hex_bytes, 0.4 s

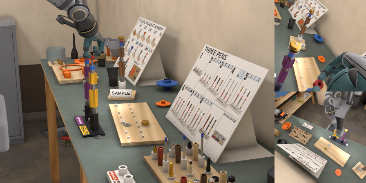R -147 307 1458, -17 97 18, 65 -3 76, 5, tips 15 25 91, 15 49 92, 6 37 58. Base. Camera 1339, 0 28 96, 100 1 0

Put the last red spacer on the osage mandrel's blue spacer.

7CF7F98D0800800800F70800800800800800800800800800800800800
